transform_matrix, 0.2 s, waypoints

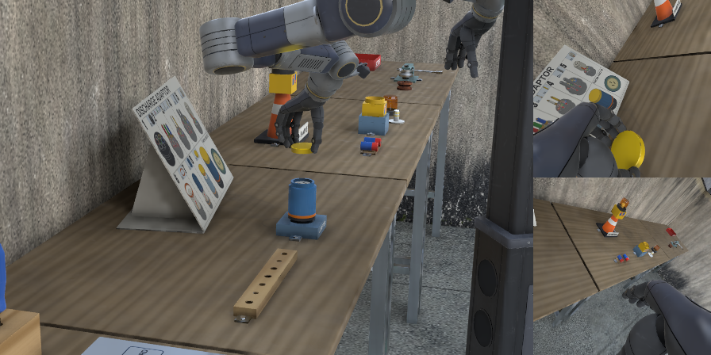R 495 -163 1191, 0 0 -100, 100 0 0, 96, tips 15 -12 123, 21 106 124, 4 106 125, -13 107 122, -28 104 102. L 526 190 1026, 1 0 -100, -91 -40 -1, 50, tips 15 -15 124, 21 -80 125, 4 -79 126, -13 -73 122, -27 -75 109. Base. Camera -1305 765 1494, 93 -25 -27, -25 -97 1
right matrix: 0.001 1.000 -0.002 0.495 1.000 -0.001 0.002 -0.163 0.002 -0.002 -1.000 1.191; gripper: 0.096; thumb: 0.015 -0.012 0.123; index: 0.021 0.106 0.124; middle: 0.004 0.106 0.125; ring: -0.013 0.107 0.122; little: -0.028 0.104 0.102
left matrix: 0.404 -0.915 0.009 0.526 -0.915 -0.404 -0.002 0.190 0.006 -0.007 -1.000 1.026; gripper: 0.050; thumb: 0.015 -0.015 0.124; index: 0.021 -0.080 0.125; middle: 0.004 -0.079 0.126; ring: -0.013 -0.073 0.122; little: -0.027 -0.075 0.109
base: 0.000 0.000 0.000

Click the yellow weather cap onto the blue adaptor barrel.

right matrix: 0.001 1.000 -0.001 0.494 1.000 -0.001 0.001 -0.163 0.001 -0.001 -1.000 1.191
left matrix: 0.447 -0.894 0.003 0.485 -0.894 -0.447 -0.002 0.213 0.003 -0.002 -1.000 1.035; gripper: 0.035; thumb: 0.016 -0.034 0.121; index: 0.020 -0.068 0.124; middle: 0.004 -0.073 0.125
